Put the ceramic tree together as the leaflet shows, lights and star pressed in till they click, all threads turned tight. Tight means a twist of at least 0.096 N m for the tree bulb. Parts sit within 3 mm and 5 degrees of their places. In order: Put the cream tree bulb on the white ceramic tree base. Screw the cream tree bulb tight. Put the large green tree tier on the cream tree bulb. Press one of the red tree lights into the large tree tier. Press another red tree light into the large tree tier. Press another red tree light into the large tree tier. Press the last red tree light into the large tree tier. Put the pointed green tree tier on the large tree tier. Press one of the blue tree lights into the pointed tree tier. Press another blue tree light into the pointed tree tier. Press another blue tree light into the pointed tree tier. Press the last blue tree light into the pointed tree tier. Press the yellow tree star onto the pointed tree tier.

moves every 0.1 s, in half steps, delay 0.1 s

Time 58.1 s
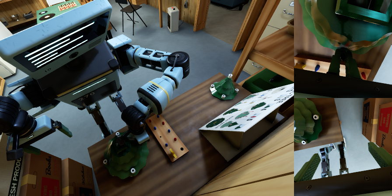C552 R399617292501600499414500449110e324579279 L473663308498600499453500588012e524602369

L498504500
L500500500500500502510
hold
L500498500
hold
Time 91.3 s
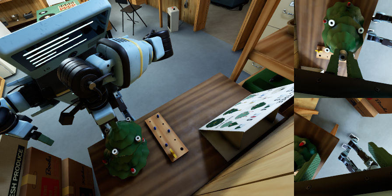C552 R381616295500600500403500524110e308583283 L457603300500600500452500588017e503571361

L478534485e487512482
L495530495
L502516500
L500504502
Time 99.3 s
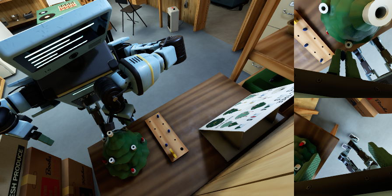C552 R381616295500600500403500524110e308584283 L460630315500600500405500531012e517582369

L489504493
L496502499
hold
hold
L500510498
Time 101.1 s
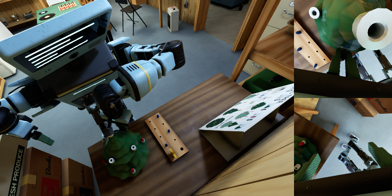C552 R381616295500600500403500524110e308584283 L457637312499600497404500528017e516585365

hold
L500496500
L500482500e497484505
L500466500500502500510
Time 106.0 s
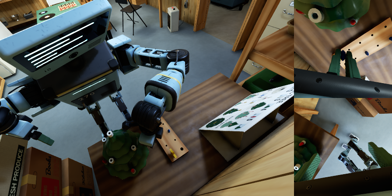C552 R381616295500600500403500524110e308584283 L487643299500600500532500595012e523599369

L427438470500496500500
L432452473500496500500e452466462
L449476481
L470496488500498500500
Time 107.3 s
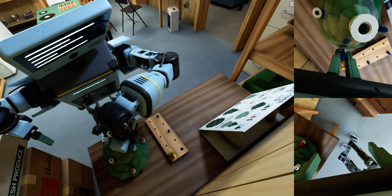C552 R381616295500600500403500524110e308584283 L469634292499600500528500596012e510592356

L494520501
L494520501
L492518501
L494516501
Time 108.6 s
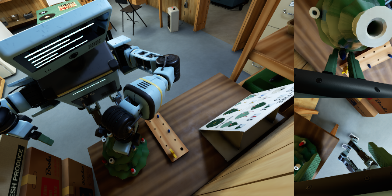C552 R381616295500600500403500524110e308584283 L468637292496600501528500596022e511595356

L500462500500502500510
L503456510e499474508
L509462523e511474521
L523480549500502498500
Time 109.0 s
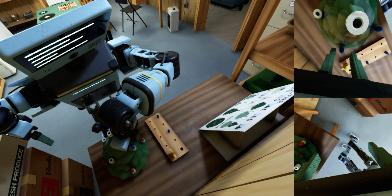C552 R381616295500600500403500524110e308584283 L469630292496600501529501596032e510591357

L534502574
L540520589500502500500
L543532595500504500500
L543538595500504498500e556522583
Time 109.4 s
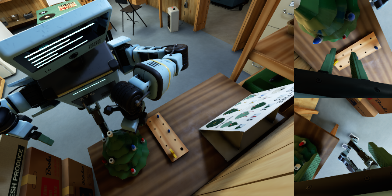C552 R381616295500600500403500524110e308584283 L477631310497600500531501595032e521591369

L541542593502504498500e550522588
L541546593e545526593
L540552589502504500500
L538562584500504498500
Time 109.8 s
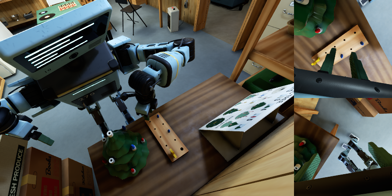C552 R381616295500600500403500524110e308584283 L486640330499600500533501594032e533597389

L533570576
L526578561502502500500
L520580544502504500500
L511568525
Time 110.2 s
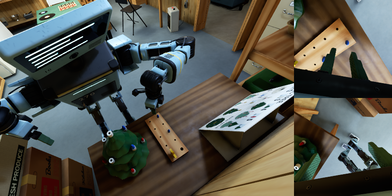C552 R381616296500600500403500524110e308584283 L493656345499600500535501594032e538606407

L505548509500502498500e502514514
L500524502
L500506500
hold
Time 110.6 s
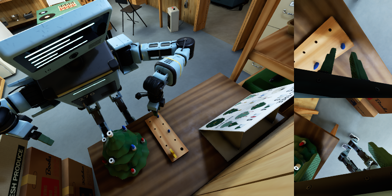C552 R381616295500600500403500524110e308584283 L494665348500600500537500593032e539610412

hold
L500514498
L500530498
L500540498
L500542498
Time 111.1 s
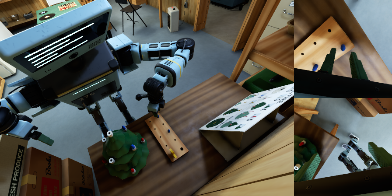C552 R381616295500600500403500524110e308584283 L494668348500600500537500593032e539612411

L500538500
L500530500
L500516500500500500500
hold
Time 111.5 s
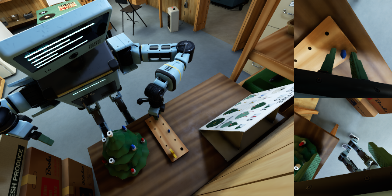C552 R381616295500600500403500524110e308584283 L494676347500600500537500593032e539615411

hold
L500500500500500500468
hold
hold
hold
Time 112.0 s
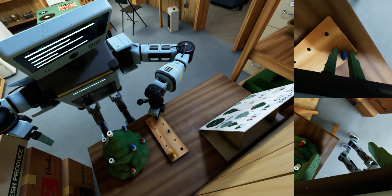C552 R381616295500600500403500524110e308584283 L494677347500600500537500593024e539616411

hold
hold
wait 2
L500482500
L498462500
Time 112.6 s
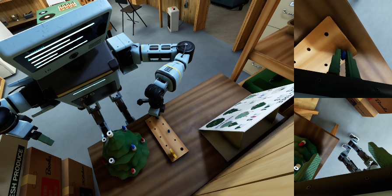C552 R381616295500600500403500524110e308584283 L494677347500600500537500593012e538616411

L488442498e498472488
L473432494e499466476
L448430487500498500500e493466448
L427434482e488462429
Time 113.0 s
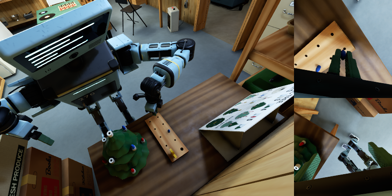C552 R381616295500600500403500524110e308584283 L490663346500600499536500593012e538610409

L414440479502496500500
L410446478
L411448472500498502500
L414450463500498502500
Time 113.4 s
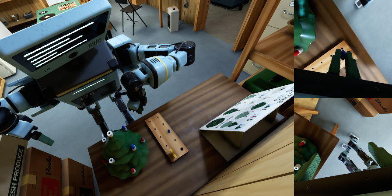C552 R381616295499600500403500524110e308584283 L471650342501600500534500594012e534602390

L419452454500496500500e448454412
L424452444
L431452435500498502500
L439454425498498502500
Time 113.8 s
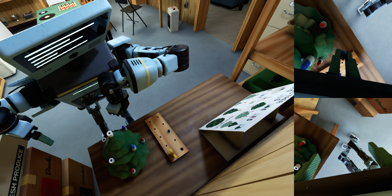C552 R381616295500600500403500524110e308584283 L453639331500600500532499595012e522593370

L449460418498496500500
L452464412e432474445
L456470413498498500500e433478451
L461480421498498500500e440490458
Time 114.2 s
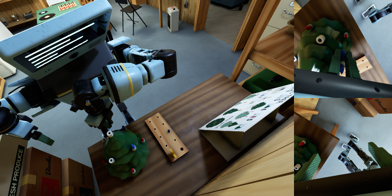C552 R381616295499600500403500524110e308584283 L441631312500600501530499595012e507587356

L474496441e456498470
L485512464
L494510483
hold
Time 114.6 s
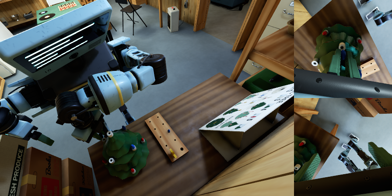C552 R381616295500600500403500524110e308584283 L435630301500600500529500596012e497586348

hold
L500510502500498500500
L500520502
L500522500499498496500
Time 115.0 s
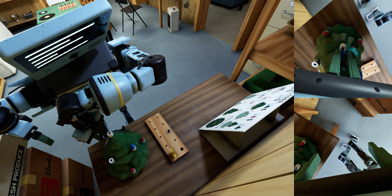C552 R381616295500600500403500524110e308584283 L435632301500600500528500596012e497587348

L500520500499500494500
L502520500499500496500
L506522499
L508520497
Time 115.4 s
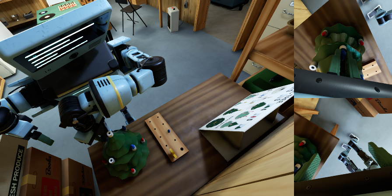C552 R381616295500600500403500524110e308584283 L435635301503600499528500596012e496588347

L508518497500500498500
hold
hold
L504504499
L500500500500500498510
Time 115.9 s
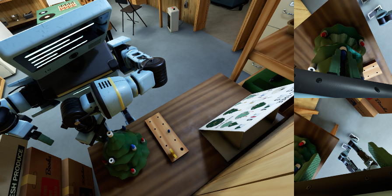C552 R381616296500600500403500524110e308584283 L435637301502600499528500596012e497590347

L500498500
hold
hold
L498496500
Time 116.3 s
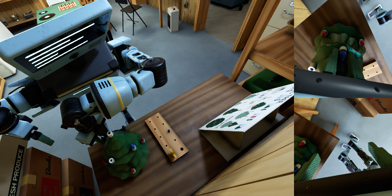C552 R381616295500600500403500524110e308584283 L436637301503600499528500596022e497590347

L500482500
L500464502500500500510
L503452510e499470510
L507452523e508470517
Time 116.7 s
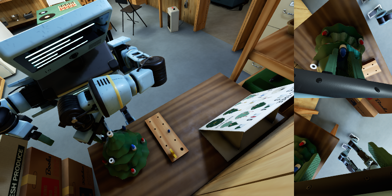C552 R381616295500600500403500524110e308584283 L435633301503600499528500596030e496588348

L517470550e532484528
L529496577e552494539
L538514590e565502550
L545528593502500502500e570514555
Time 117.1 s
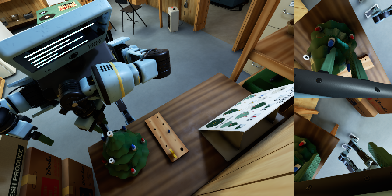C552 R381616295500600500403500524110e308584283 L439627312503600499528500596032e503583354

L557538581
L573544563502498502500
L586546539
L596548521502500502500
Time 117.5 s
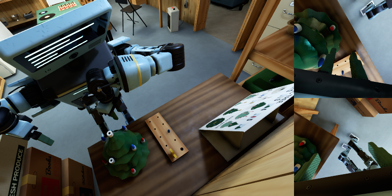C552 R381616295500600500403500524110e308584283 L450633328502600499528501596032e518589367

L598546505e552540572
L598544495e541536567
L597542487500500500500e532536558
L596542481e527532551
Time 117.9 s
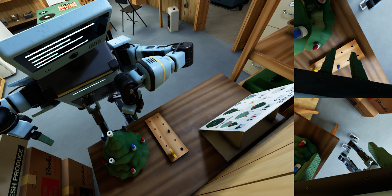C552 R381616295500600500403500524110e308584283 L471643331501600500528500596032e530598383

L596544479500500500500e518526544
L594548479
L588550480500500500500
L578552483
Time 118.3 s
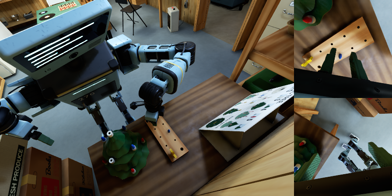C552 R381616295500600500403500524110e308584283 L495654327500600500528500596032e535605393

L553546489
L529536492
L511518494498500500500
hold
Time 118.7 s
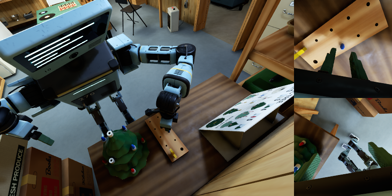C552 R381616295500600500403500524110e308584283 L507664324500600500528500596032e536610396

L498500500
hold
L500502500
L500514500
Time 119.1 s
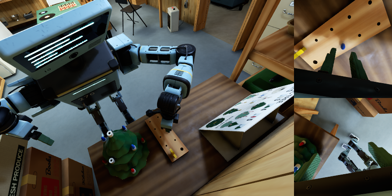C552 R381616295500600500403500524110e308584283 L508665324500600500528500596032e536611396

L500530500
L500540500
L500544500
L500540498
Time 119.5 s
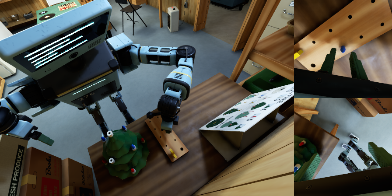C552 R381616295500600500403500524110e308584283 L508671324500600500528500596032e536613396

L498532498
L500516500
hold
L500500500
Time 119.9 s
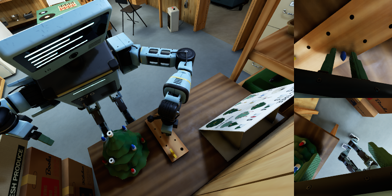C552 R381616295500600500403500524110e308584283 L507677324500600500528500596032e536616396

L500500500502500500468
hold
L500500500500500500500
hold
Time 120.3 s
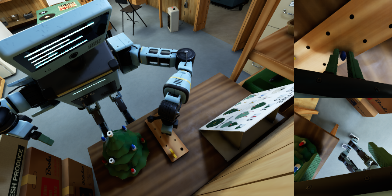C552 R381616295500600500403500524110e308584283 L507677324500600501528499596013e536616395

hold
hold
L500482500e500486498
L500462498498498500500e500476498
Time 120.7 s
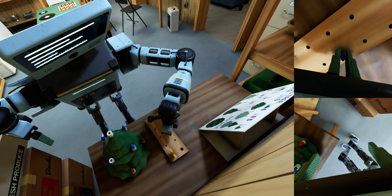C552 R381616295500600500403500524110e308584283 L507677324500600500528500596012e536616396

L494446489498490500500
L489440475500478500500
L479438452502466500500
L469440432502458500500
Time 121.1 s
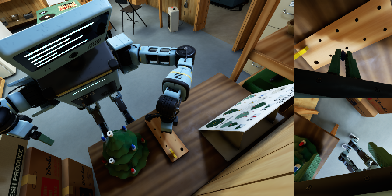C552 R381616295500600500403500524110e308584283 L506665320500600500516500599012e536611393

L463444418500456500500
L462450414500454500500e458472417
L462454412498454500500e450466416
L462456412498454500500
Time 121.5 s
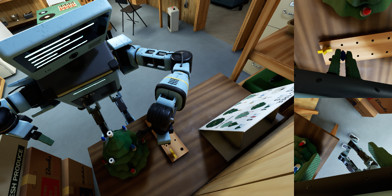C552 R381616295499600500403500524110e308584283 L498653302500600501482499598012e528605376

L456456415498454500500
L451458418500454500500
L443454423500454498500
L434452432498454498500
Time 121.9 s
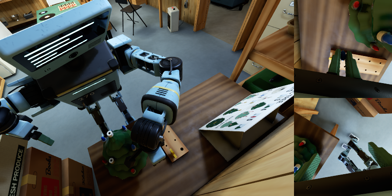C552 R381616295499600500403500524110e308584283 L487643283499600501448499586012e514600358

L425454450498454498500e425470450
L415456467500454500500e428466461
L406462493500456500500
L405466515500456500500
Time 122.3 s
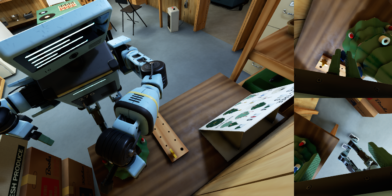C552 R381616295500600500403500524110e308584283 L469633274500600500422500562012e497593346

L408476525500456500500
L417488525500460502500
L438502519500470502500
L463512511500480500500
